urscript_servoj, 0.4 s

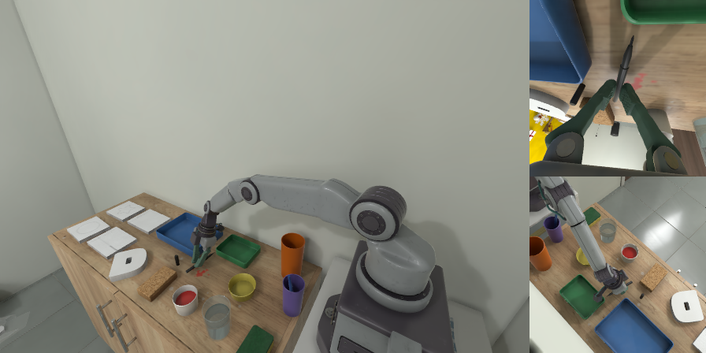R joints 8 96 36 29 45 -102, 571 -9 33, 16 32 -93, -95 30 -6, 8. Camera 48 381 659, 47 -77 -43, -85 -52 0
servoj([0.1465, 1.6675, 0.6286, 0.5035, 0.7930, -1.7755])
rq_move(235)

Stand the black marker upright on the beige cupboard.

servoj([0.0548, 1.6197, 0.6096, 0.1278, 0.8184, -1.5653])
